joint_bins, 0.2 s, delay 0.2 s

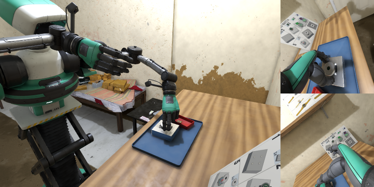R joints 120 27 -84 127 -136 78 -15, 449 116 399, 43 83 -35, 88 -48 -6, 96, tips 15 -12 123, 21 106 124, 4 106 125, -13 107 122, -28 104 102. L joints 71 81 -74 102 108 -51 -43, 481 329 54, -1 1 -100, -61 80 1, 58, tips 15 -10 125, 24 -83 126, 6 -83 125, -10 -41 62, -22 -40 56. Torso joints 223. Base. Camera 851 -250 502, -62 68 -39, 75 66 -3

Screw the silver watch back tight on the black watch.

128 128 128 128 128 128 128 255 128 128 128 128 128 128 128 128 128 128 128 128 128 128 128 125 129 128 148 56 118 243 155 128 127 128 128 128 128 128 128 128 128 128 128 129 128 129 128 128 128 128
